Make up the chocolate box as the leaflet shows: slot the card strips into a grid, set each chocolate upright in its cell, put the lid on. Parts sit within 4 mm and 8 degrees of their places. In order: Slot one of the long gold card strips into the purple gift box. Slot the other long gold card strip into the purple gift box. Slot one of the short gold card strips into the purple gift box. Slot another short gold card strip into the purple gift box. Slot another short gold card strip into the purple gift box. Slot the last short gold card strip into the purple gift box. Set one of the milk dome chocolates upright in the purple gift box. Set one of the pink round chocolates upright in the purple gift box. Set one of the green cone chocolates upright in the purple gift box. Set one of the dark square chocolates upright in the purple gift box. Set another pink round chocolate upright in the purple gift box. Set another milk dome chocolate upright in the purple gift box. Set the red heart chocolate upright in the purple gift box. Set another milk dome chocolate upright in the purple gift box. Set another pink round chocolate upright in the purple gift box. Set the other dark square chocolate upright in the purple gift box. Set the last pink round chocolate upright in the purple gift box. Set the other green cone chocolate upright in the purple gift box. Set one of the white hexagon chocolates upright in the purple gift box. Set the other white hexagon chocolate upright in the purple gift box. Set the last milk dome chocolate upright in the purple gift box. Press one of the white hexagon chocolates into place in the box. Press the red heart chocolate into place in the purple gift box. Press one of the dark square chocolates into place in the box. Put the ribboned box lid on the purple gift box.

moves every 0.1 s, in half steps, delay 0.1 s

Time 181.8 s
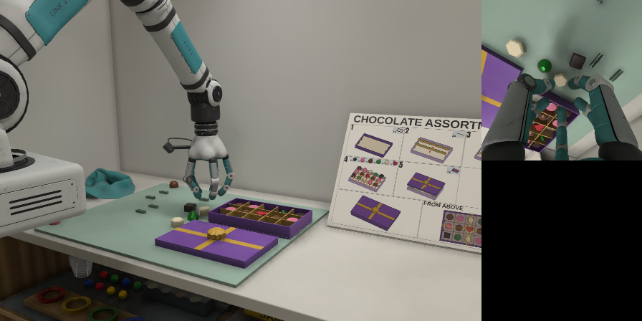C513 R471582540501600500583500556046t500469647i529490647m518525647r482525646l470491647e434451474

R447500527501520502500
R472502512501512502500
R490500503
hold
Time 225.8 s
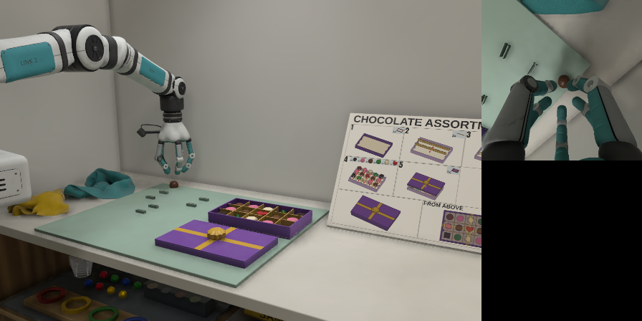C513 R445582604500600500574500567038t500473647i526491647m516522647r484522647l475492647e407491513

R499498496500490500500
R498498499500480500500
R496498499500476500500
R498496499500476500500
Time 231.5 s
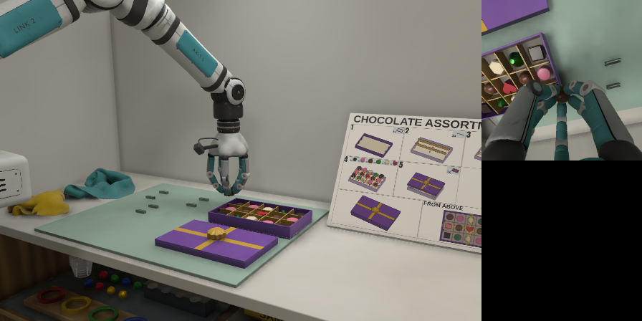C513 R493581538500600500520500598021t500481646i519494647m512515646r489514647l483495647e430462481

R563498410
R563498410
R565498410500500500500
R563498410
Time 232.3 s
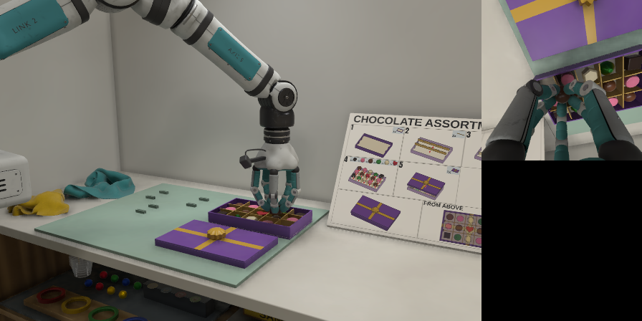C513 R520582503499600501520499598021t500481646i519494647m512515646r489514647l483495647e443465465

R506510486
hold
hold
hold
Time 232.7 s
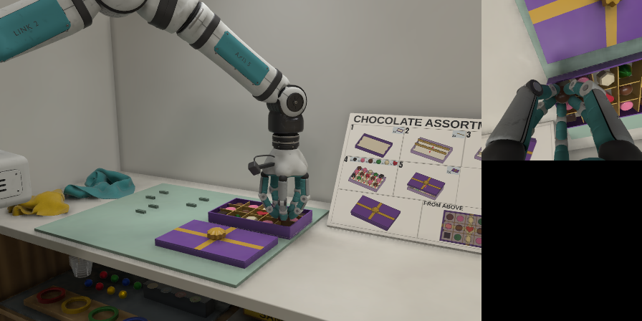C513 R522584500500600500520500598021t500481646i519494647m511515646r489514647l483495647e443466464

hold
R500498500
R499498502
hold
hold
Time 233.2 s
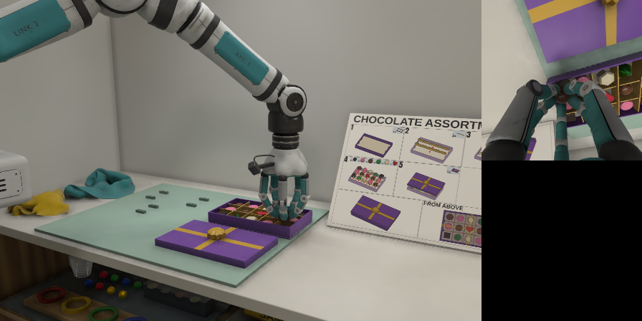C513 R522584500500600500520500598021t500481646i519494647m511515646r489514647l483495647e443466465

hold
R500504500
R500508500i489503494r505492495l512503493
R498510501
R498510501
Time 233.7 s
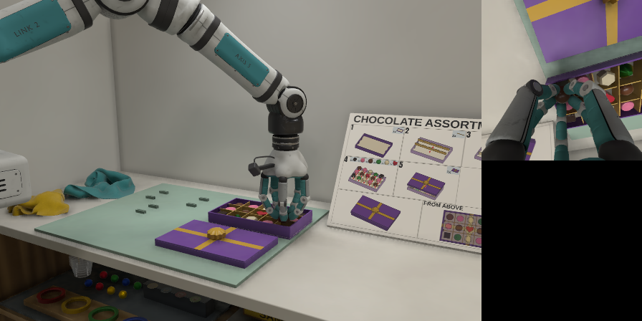C513 R522585501500600500520500598021t500481646i518494647m511515646r489514647l483494647e444468465

hold
Rt500506497i492502496m496494497r504494497l509503496
Rt500502499i497501499m499498499r501498499l503501499
Rt500499500i501500500m500501500r500501500l499500500
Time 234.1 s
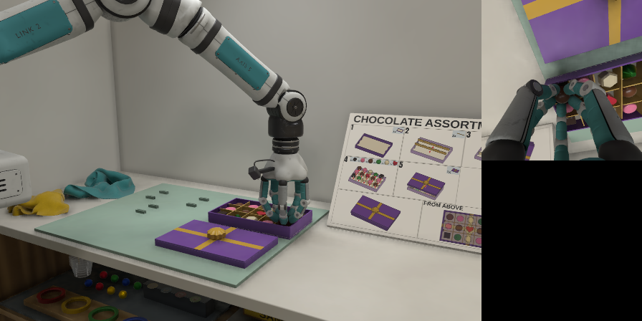C513 R522586501500600500520500598021t500481646i519494647m511516646r489514647l483494647e444468465

hold
R499494498t500499500m500500499r500500499
R499488498t500499500i501500500m501501500r499500500l499500500
R498482499t500497500i503499500m502502500r498502500l497499500
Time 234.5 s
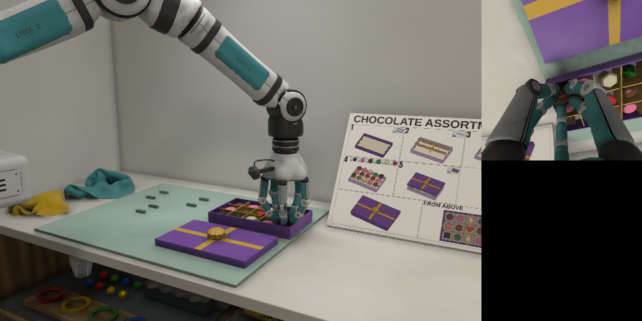C513 R522586501500600500520500598025t500479647i520494647m512517646r488516647l481494647e444468465

R498486499t500494500i506498499m504505500r496506500l492497499
Rt500491500i509497500m506508500r494509500l490497499
Rt500491500i509497500m506508500r494509500l490497500
hold
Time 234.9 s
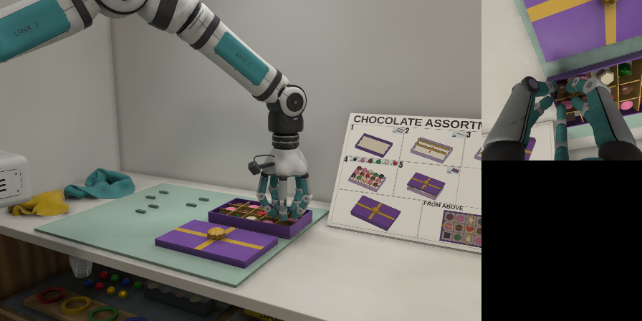C513 R522584501500600500520500598040t500472647i527492646m517523646r483522647l474491646e444467465

Rt500497500
R498498499
Rt500508501i499501502m499499502r501500502l500501502
Rt500527499i500502506m497497506r502500506l500503506
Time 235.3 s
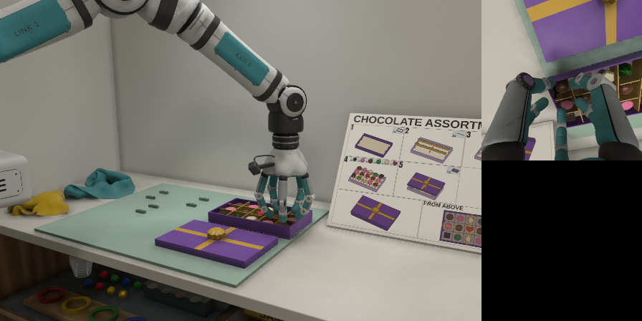C513 R522584501500600500520500598048t500469647i531490647m520527647r480527647l469490647e444467465

Rt500545491i495505507m496496507r506497508l504506507
Rt500545485i494506506m496496506r504498506l502506506
Rm496495503r505495502l506506502
Rt500512492
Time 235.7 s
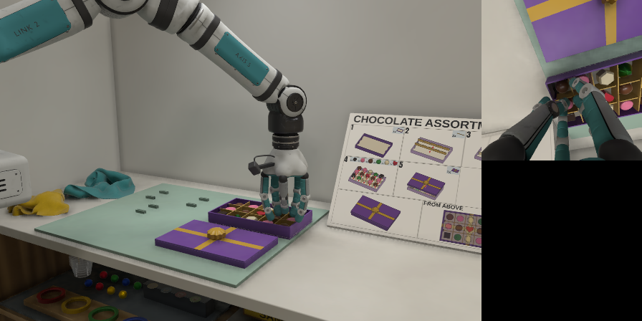C513 R522584501500600500520500598036t500519636i529495656m516524655r484526656l470496656e444467465

Rt500505496i496501499m497496499r502498500l502501500
Rt500499501i495500497m497496496r502497497l503500497
Rt500495503i494499485m497495484r503495486l506499486
Rt500484510i498497468m498497468r501496468l506496468
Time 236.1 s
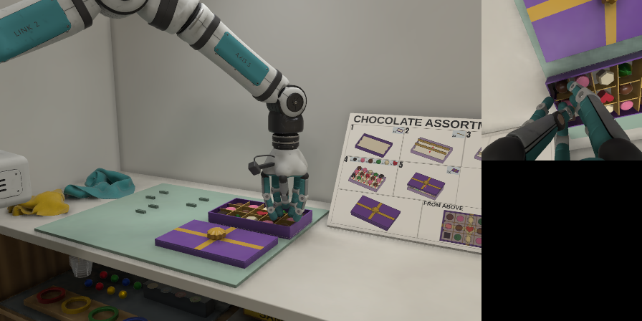C513 R522584501500600500520500598025t500521634i520497650m511516649r489519651l478498651e444467465

Rt500481512i504496462m504505461r495503460l497494460
Rt500484510i508495473m504507472r496506468l492494470
Rt500489507
Rt500494503i504498497m503504497r498503495l496498495
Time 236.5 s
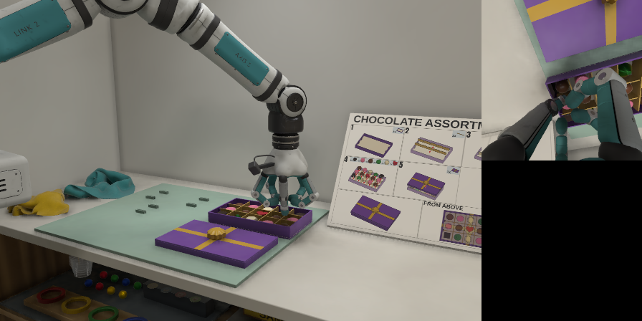C513 R522584501500600500520500598020t500504644i523492613m515519612r485521610l476492610e444467465

Ri503499497m501502497r499501498
Ri502500496
R492496502
R482494509m500501499
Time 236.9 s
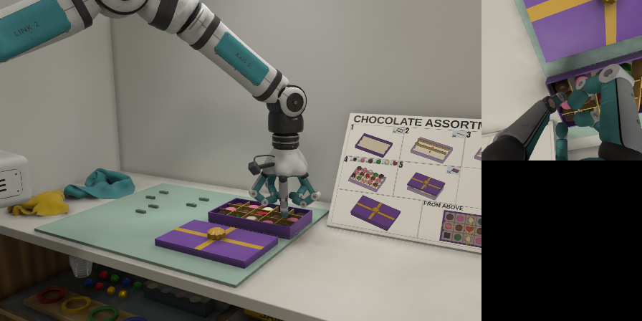C513 R522584501500600500520500598019t500500646i525492609m516521609r484522608l474492609e443466465

R459494524
R437496536
R428498540
R431498537
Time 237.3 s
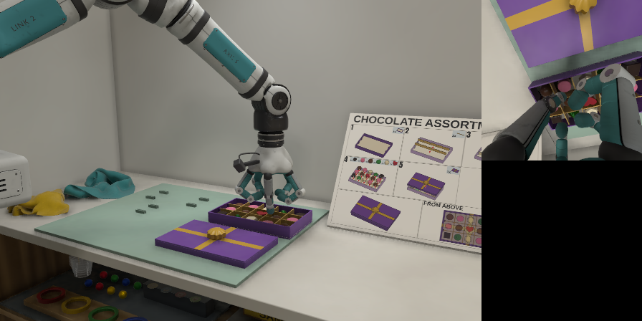C513 R511584507500600500520500598020t500500646i526492608m516522608r484522608l474492609e438461468

R452500528
R473502516
R488500503
hold
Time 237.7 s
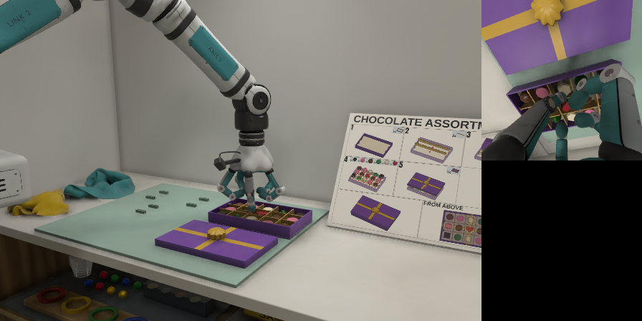C513 R504584511500600500520500598020t500500646i526492608m516522608r484522608l474492609e435458470

hold
hold
hold
R498502509
R496506516
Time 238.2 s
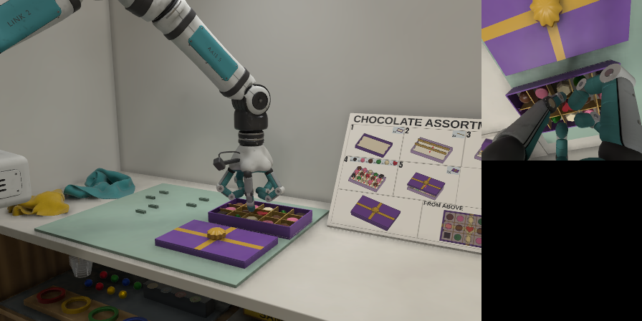C513 R503584512500600500520500598020t500500646i526492608m516522608r484522608l474492609e435458470

R497514513
R499518502
R499516498
R499510498
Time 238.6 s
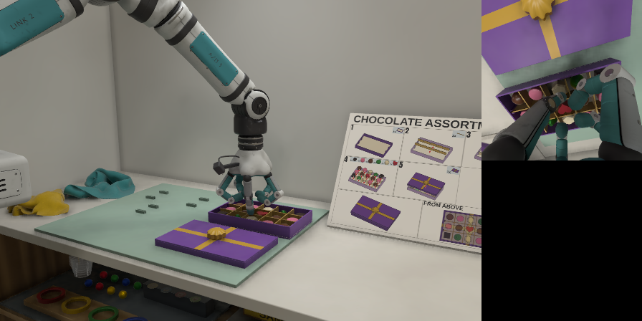C513 R503588514500600500520500598020t500500646i526492608m516522608r484522608l474492609e436461472

R499506498
R499504498
hold
R499502498
hold
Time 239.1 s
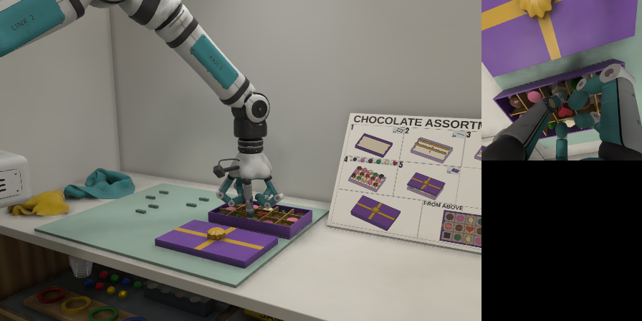C513 R503589514500600500520500598021t500501646i526492608m516522608r484522608l474492609e436461472

R499502496
hold
R501502496t500498501
R501500496
hold
R498500494t500497502
hold
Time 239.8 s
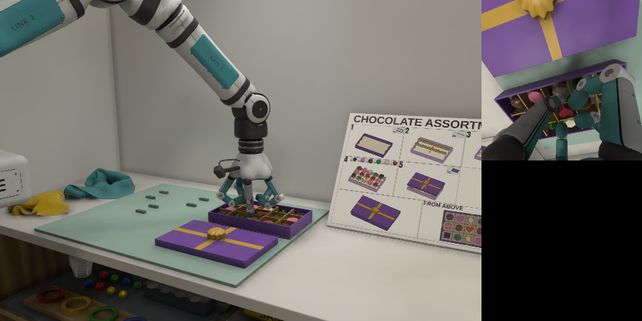C513 R503589513500600500520500598021t500502646i526492608m516522608r484522608l474492609e436461472

R498500494t500496502
hold
Rt500495502
R499502496
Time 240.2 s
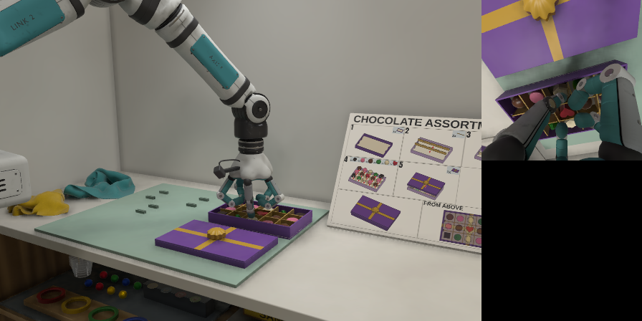C513 R503589513500600500520500598020t500501646i526492608m516522608r484522608l474492609e436461471

R498502494
R498500494
R498500494t500497502
Rt500497502
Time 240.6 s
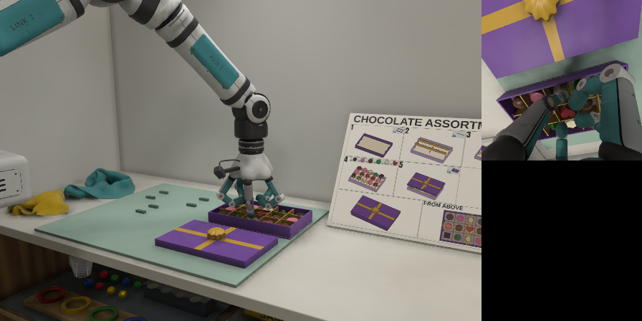C513 R504589512500600500520500598020t500500646i526492608m516522608r484522608l474492609e436461471

R498502494
Rt500496503
R499502496
R499502496
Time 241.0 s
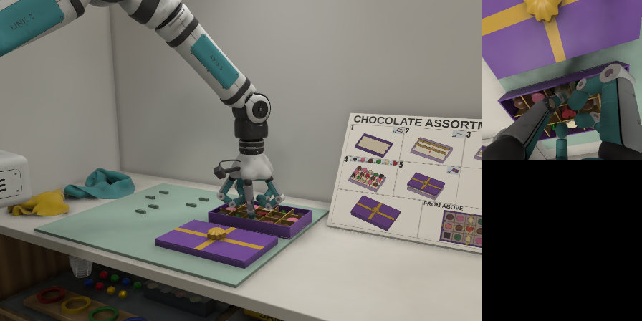C513 R504589512500600501520499598020t500501646i526492608m516522608r484522608l474492609e436461471

R498502494
R498502494
R498502494
R498502494
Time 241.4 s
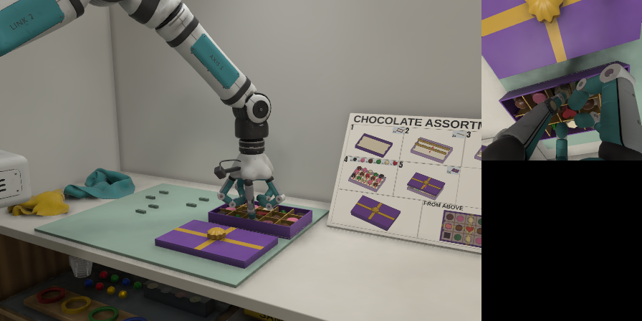C513 R504589511500600501520499598020t500501647i526492608m516522608r484522608l474492609e436461471

Rt500495502
R498502494
Rt500495502
hold
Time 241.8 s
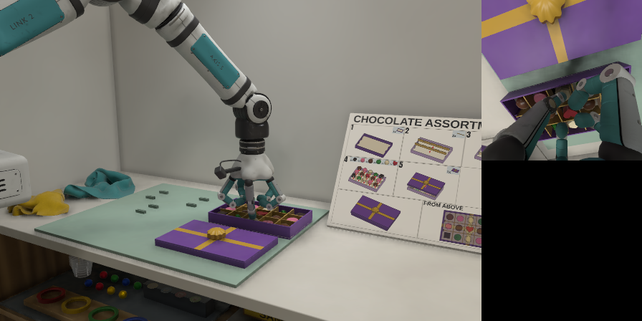C513 R504589511500600500520500598020t500500646i526492608m516522608r484522608l474492609e436461470

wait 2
R497496497
R497490497
R498486499
R497484503t500502499
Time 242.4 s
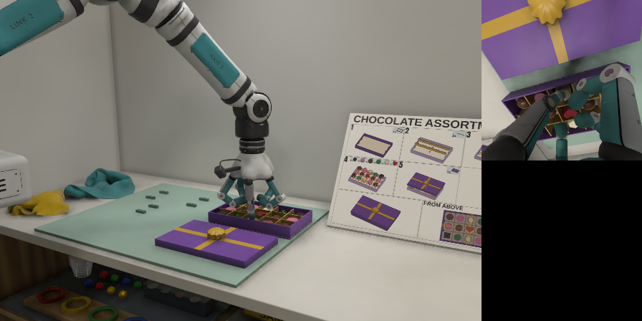C513 R504587511500600500520500598022t500496648i526492608m516522608r484522608l474492609e436460470

R497484503t500504498
R499484502
hold
R498494501
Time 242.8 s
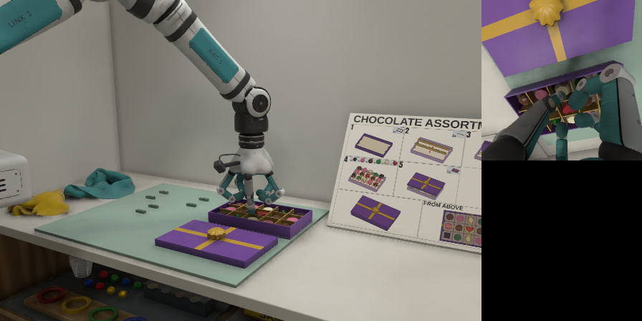C513 R504585511500600500520500598020t500500647i526492608m516522608r484522608l474492609e435459470

hold
hold
R504496505
R510492514
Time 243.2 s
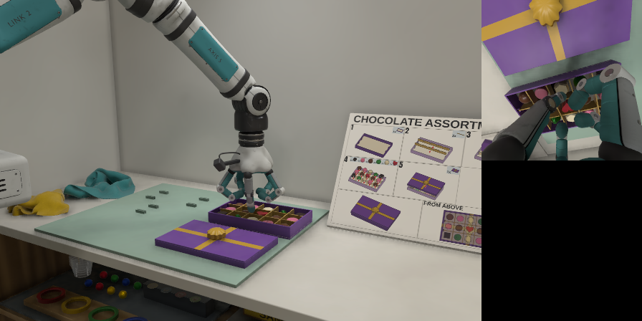C513 R504584512500600500520500598020t500500647i526492608m516522608r484522608l474492609e435459470

R519492530
R524496541
R520502536
R514502521
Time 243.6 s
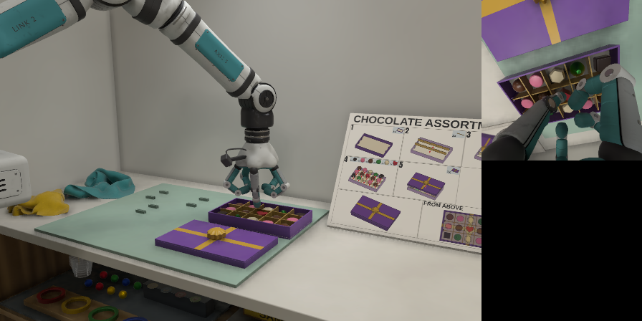C513 R508584519500600500520500598020t500500647i526492608m516522608r484522608l474492609e437464474

R506500509
hold
hold
R505502509
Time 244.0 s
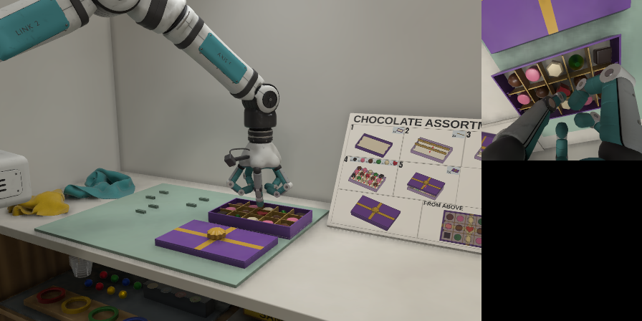C513 R509584521500600500520500598020t500500647i526492608m516522608r484522608l474492609e437465474

R509506518
R506514513
R501520504
R499518498
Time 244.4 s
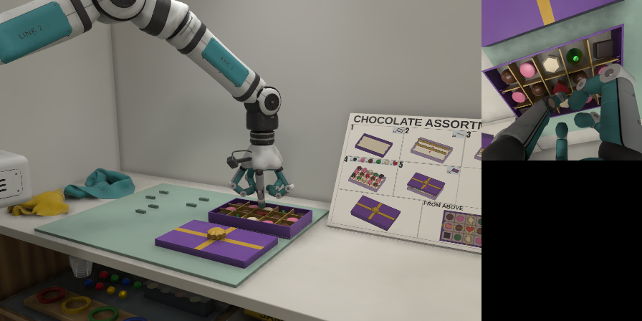C513 R510586524500600500520500598020t500500647i526492608m516522608r484522608l474492609e438468476

R499510498
R499506498
R499504498
R497504497
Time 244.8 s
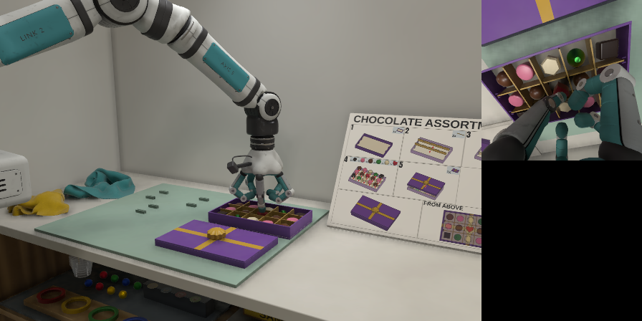C513 R511589524500600500520500598020t500501646i526492608m516522608r484522608l474492609e439470476

R497502497
R496502495
R496502493t500498501
R496502493
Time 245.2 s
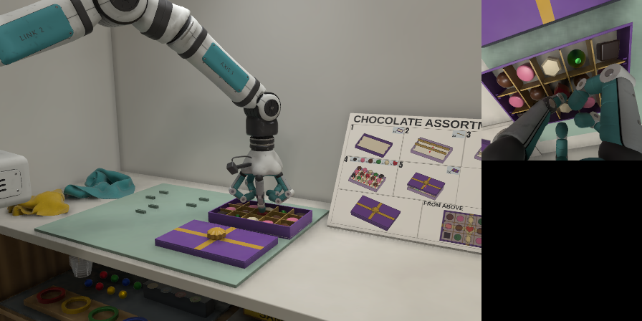C513 R510589523500600500520500598021t500502645i526492608m516522608r484522608l474492609e439470476

R496500493t500496502
R495500491
R495500491
R496500493t500496503
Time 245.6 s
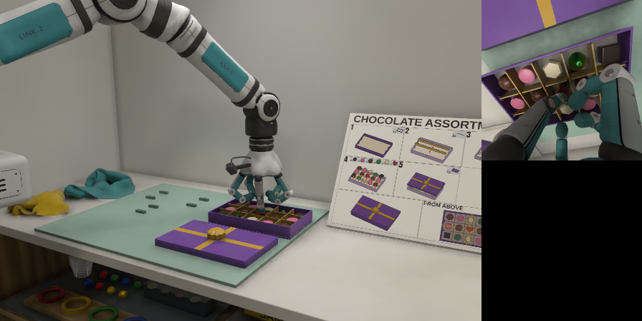C513 R510589522500600500520500598021t500502645i526492608m516522608r484522608l474492609e439469475

R496500493t500495503
R495502491
R494502491
Rt500494503
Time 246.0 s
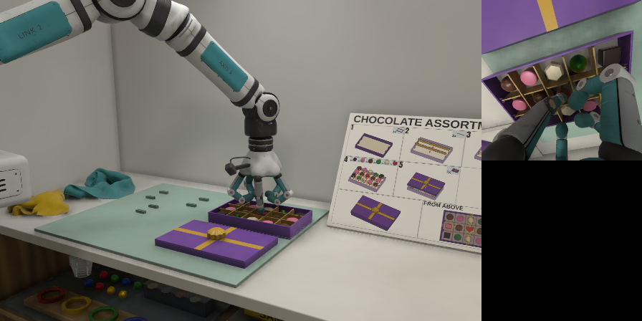C513 R509589521500600501520500598021t500502646i526492608m516522608r484522608l474492609e439468475

R496502495
Rt500494503
hold
R497496497t500494503
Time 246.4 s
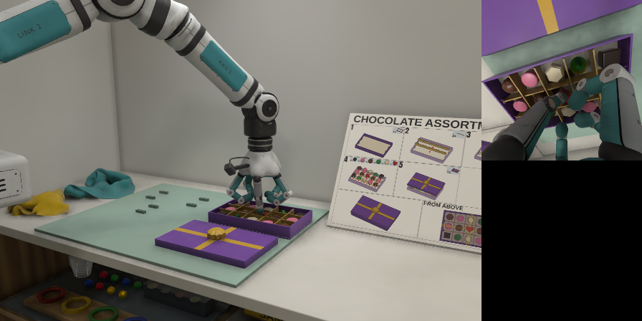C513 R509589520500600501520500598020t500501646i526492608m516522608r484522608l474492609e439468475

R498490499
R499486498t500495503
R500482500t500501500
R500480500t500504498
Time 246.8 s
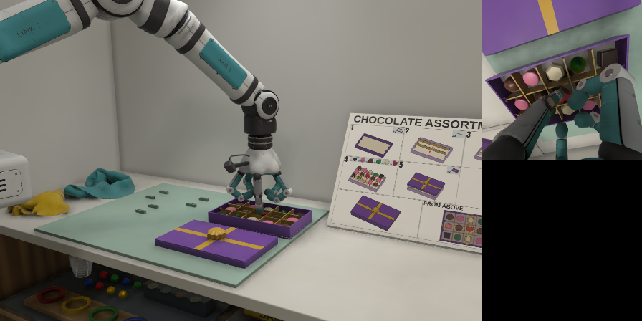C513 R509587520500600500520500598023t500495649i526492608m516522608r484522608l474492609e438466474

R499482502
Rt500503498
R500494500
hold
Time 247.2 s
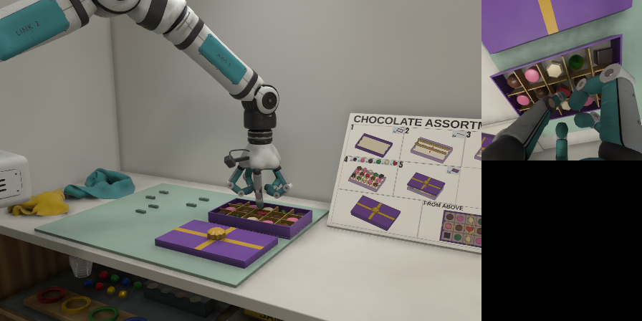C513 R509584521500600500520500598020t500500646i526492608m516522608r484522608l474492609e438465474

hold
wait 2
R504502507
R507506517
R506512513
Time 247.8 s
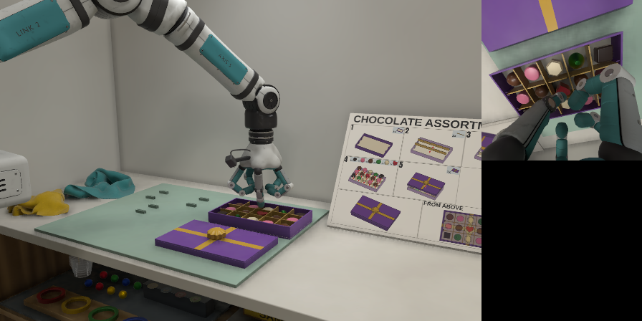C513 R510585523500600500520500598020t500500646i526492608m516522608r484522608l474492609e438467475

R501518504
R499514498
R499508498
R499506498
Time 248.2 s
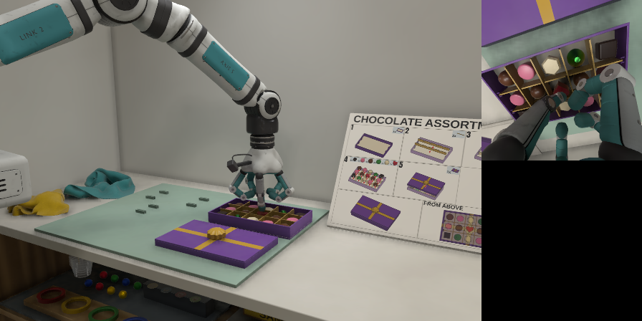C513 R511588523500600500520500598020t500500646i526492608m516522608r484522608l474492609e439470476

R498506499
R497502497
hold
R498500494t500499501
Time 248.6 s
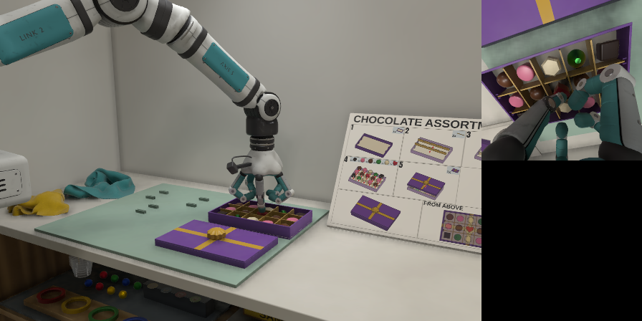C513 R510589523500600500520500598021t500501646i526492608m516522608r484522608l474492609e439470476

R496500493t500498501
R496500493
R496500493t500497502
R496500493
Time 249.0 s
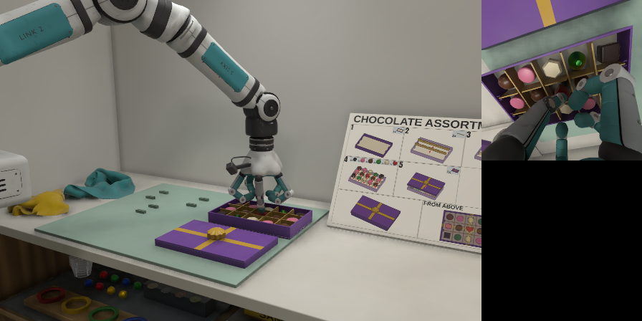C513 R510589522500600500520500598021t500502645i526492608m516522608r484522608l474492609e439469476

R496500493t500496502
R496500493
R496500493t500495503
R496500493t500495503
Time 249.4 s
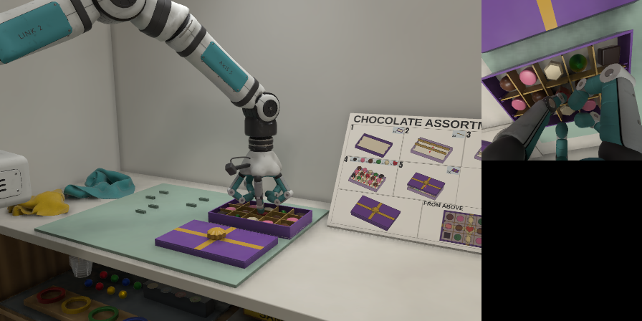C513 R509589521500600500520500598021t500502646i526492608m516522608r484522608l474492609e439468475

R496500493t500495503
R496500493t500494503
hold
hold
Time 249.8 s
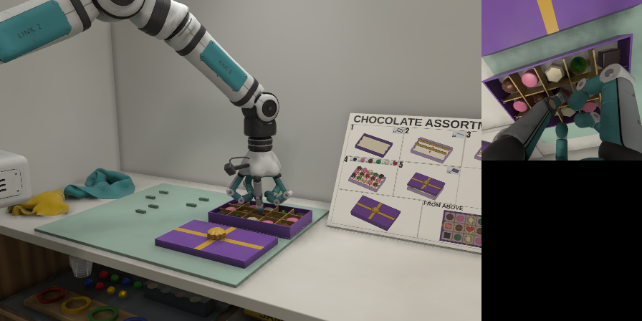C513 R509589520500600500520500598020t500500646i526492608m516522608r484522608l474492609e439468475

hold
R497496497
R497490497t500495502
R500486500
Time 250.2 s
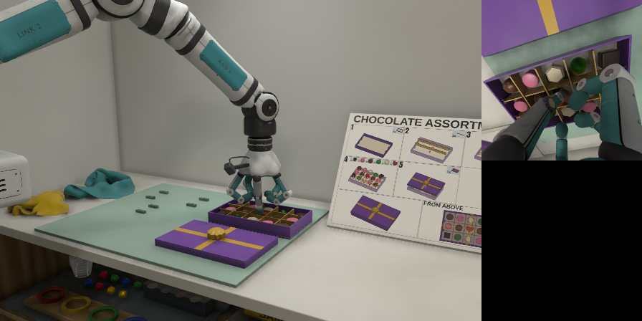C513 R509588520500600500520500598022t500497648i526492608m516522608r484522608l474492609e438467474

R501482502t500502499
R501482502t500504498
R501482502
hold
